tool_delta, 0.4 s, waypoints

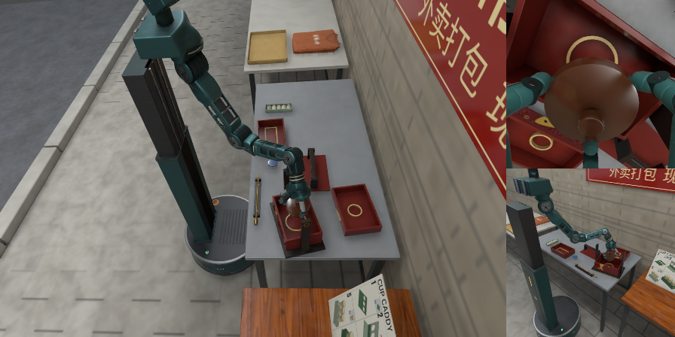R 80 1157 781, 1 100 0, -22 0 98, 90, tips 0 -53 152, 47 27 152, -45 26 152. Base. Camera 2121, -7 75 65, 100 10 0

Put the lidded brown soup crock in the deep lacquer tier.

R513494502500500503485t500533492i450477480m549479480 B500500500
